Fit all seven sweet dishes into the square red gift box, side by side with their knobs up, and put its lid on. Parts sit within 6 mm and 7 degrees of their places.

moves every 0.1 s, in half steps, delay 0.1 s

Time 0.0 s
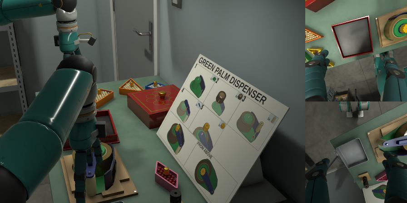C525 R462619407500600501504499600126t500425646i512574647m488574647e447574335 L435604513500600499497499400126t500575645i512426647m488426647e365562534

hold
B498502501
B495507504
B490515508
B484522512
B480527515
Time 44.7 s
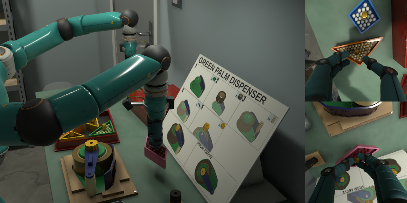C525 R496625460500600507497493600003t500488645i512509647m488508646e442585408 L475634600499600508514508401030t500524646i512477647m488477647e406591619

R443466587500516500500e502472527
R443470587500516500500e507476538
R442476589500516500500e508480543
R441478590500516500500e508480548
R441482590502516501500e507480552
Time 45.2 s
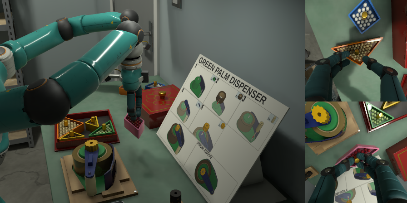C525 R480618485502600506512493599003t500488645i512509647m488508646e444579418 L475634600499600508514508401030t500524646i512477647m488477647e406591619

R441486590502516501500e506480558
R441492590500516500500e504482561
R441498590500516500500
R442504591500516500500
R442516589500516500500
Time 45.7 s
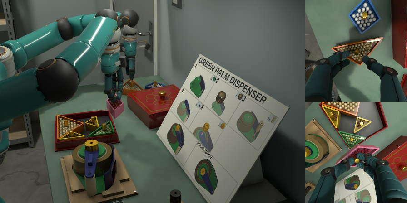C525 R464616510503600506527494596003t500488645i512509647m488508646e445575436 L475634600499600508514508401030t500524646i512477647m488477647e406591619

R445526584500516500500
R458542563502514501500e500506549
R472554544502510501500
R487550520
R494538506
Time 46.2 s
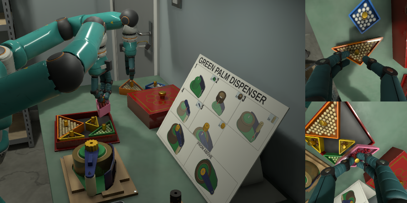C525 R454628525503600506537494593003t500488645i512509647m488508646e446577448 L475634600499600508514508401030t500524646i512477647m488477647e406590619

R500518500
hold
hold
R500506500502502497500
R500510500505504496500
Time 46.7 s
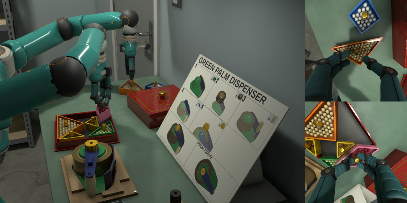C525 R454631526504600506537493593003t500488645i512509647m488508646e446579448 L475634600499600508514508401030t500524646i512477647m488477647e406590619

R501514498
R500514500501500498500
R500518500
R500520500
R500522500
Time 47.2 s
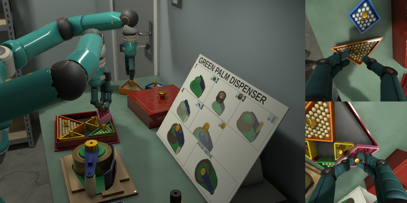C525 R455635525506600508538491592003t500488645i512509647m488508646e447581447 L475634600499600508514508401030t500524646i512477647m488477647e406591619

R500522500
R500520500
R500516500
R500510500
R500506500
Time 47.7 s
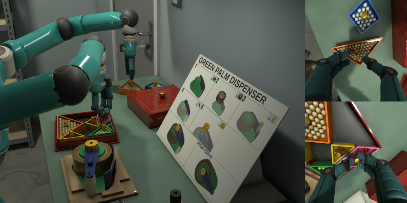C525 R455640525506600508538491592003t500488645i512509647m488508646e448584447 L475634600499600508514508401030t500524646i512477647m488477647e406591619

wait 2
Rt500504498i500496499m500498499
Rt500501500i500499500m500499500
Rt500499500i500501500m500501500
Rt500498500i500502500m500502500
Rt500497500i500503500m500504500
R500496500t500496500i500504500m500505500
R500482500t500489500i500513499m500515500
R500464500t500491500i500511500e494478498
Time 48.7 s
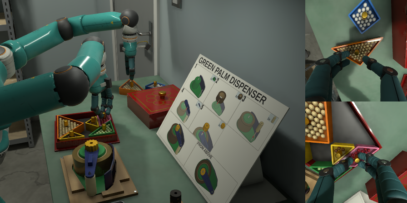C525 R455639525506600508538491592016t500482645i512515647m488515647e448583447 L475634600499600508514508401030t500524646i512477647m488477647e406591619

R502448497i500508500m500509500e491468499
R506438487m500503500e490464494
R516440460497500501500i500501500
R527448434496500502500
R534462415498500503500
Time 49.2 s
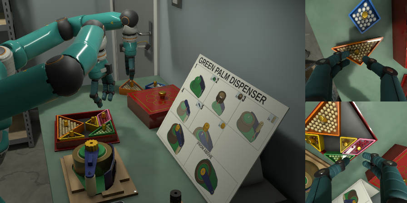C525 R458624517505600506538492592030t500476645i512523647m488523647e445576440 L475634600499600508514508401030t500524646i512477647m488477647e406591619

R538474406496500502500
R540482402496500502500
R540486402495500504500e488498426
R541492401495500504500
R541494401
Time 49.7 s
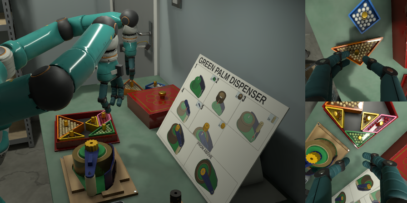C525 R468619490502600504538496592030t500476645i512523647m488523647e443576419 L475635600499600508514508401030t500524646i512477647m488477647e406591619

R540498400496500502500
R540502400
R537506412496500502500e481504451
R531508425494500501500
R522510450
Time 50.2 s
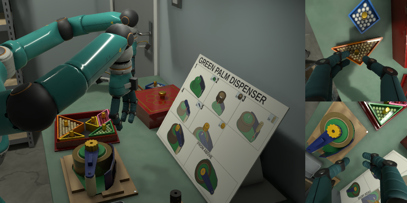C525 R478619465500600501538499593030t500476645i512523647m488523647e438578404 L475634600499600508514508401030t500524646i512477647m488477647e406591619

R515514469
R507510485499500502500
hold
hold
hold
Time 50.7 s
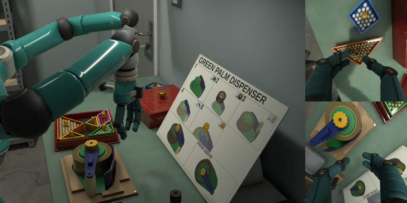C525 R480621461500600500538500593030t500476645i512523647m488523647e438580402 L475634600499600508514508401030t500524646i512477647m488477647e406591619

L501518498t500495500i500505500m500505500
L504536498i500506500m500506500
L503538499t500495500i500506500m500506500
L501530498t500495500i500506500m500506500
L498520499t500495500i500506500m500506500
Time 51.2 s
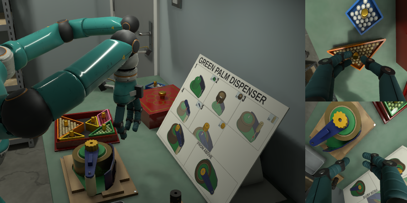C525 R480621461500600500538500593030t500476645i512523647m488523647e438579402 L475642600499600508514508401017t500518646i512483647m488484647e406593620

L500510500t500495500i500506500m500506500
Lt500495500i500506500m500506500
L500502500t500495500i500506500m500506500
Lt500495500i500507500m500501500
Lt500498499i500502499m500503499
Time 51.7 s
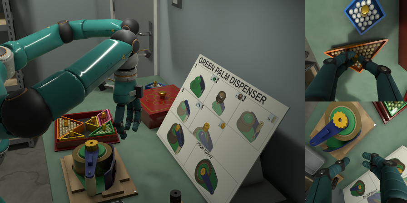C525 R480621461500600500538500593030t500476645i512523647m488523647e438579402 L475643600499600508514508401004t500512646i512491648m488490648e406594620

Lt500495497i500504497m500506497
hold
Li500505498m500506498
Lt500495498i500504499
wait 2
L500482500
L498464499500498500500
